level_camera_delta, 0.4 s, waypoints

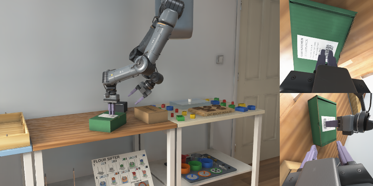R -48 330 1787, -74 66 14, -65 -75 13, 58. L -188 419 1776, 0 100 0, 93 0 -36, 10. Base. Camera 515, 0 16 99, 100 2 0

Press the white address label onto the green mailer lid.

R508493505499498497536 L502512499500500500500 B500500500
